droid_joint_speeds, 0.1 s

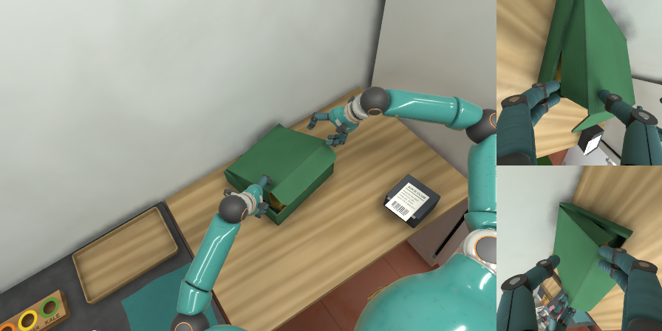R joints 120 77 -65 99 -85 71 19, 622 -168 228, 49 33 -81, -67 -45 -59, 58, tips 0 -38 146, 12 37 147, -12 37 147. L joints 101 67 -49 105 -87 67 1, 582 76 163, 34 -55 -77, 37 -67 64, 57, tips 0 38 145, 12 -37 147, -12 -37 146. Torso joints 366. Base. Camera 53 297 1189, 52 -19 -83, -53 -83 -15

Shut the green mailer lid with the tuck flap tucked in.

[0.10, -0.05, -0.05, 0.21, -0.22, 0.15, 0.64, 0.55, 0.000, 0.000, 0.000, 0.000, 0.000, 0.000, 0.000, 0.000, 0.000, 0.03, -0.03, -0.01, -0.08, 0.05, 0.08, 0.02, 0.55, 0.000, 0.000, 0.000, 0.000, 0.000, 0.000, 0.000, 0.000, 0.000, 0.000, 0.000, 0.000, 0.00]
